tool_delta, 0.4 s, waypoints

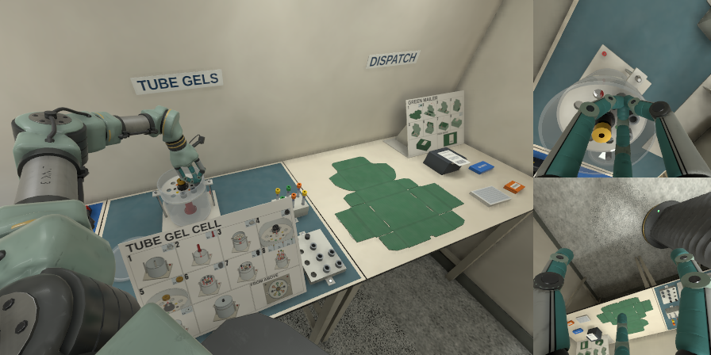R 542 206 -93, 0 100 0, -84 0 54, 142, tips 0 -82 147, 71 41 147, -71 41 147. L -260 524 613, 15 99 6, 99 -15 -7, 0, tips 0 9 147, 5 0 145, -5 -1 146. Base. Head 33 40. Camera 1550, 0 64 76, 100 0 0

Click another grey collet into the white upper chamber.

R500503499500500500500 L505519460501499499519t500488490i484507486m515507485 B500500500
